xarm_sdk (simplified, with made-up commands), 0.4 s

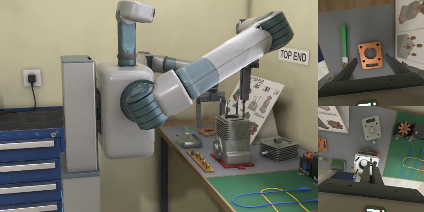R 519 64 1120, 0 0 -100, -2 -100 0, 9. L 541 481 907, 0 0 -100, 100 3 0, 108. Base. Camera -190 -1444 1428, 23 95 -21, 97 -24 0
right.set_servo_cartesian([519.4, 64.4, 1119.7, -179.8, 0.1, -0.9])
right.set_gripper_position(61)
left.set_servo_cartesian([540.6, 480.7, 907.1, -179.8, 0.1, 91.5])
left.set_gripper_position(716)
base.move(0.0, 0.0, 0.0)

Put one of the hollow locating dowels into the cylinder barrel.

right.set_servo_cartesian([519.1, 64.0, 1086.1, -179.8, 0.1, 3.5])
right.set_gripper_position(2)
left.set_servo_cartesian([540.6, 480.8, 907.0, -179.9, 0.1, 91.5])
base.move(-0.2, 0.0, 0.0)
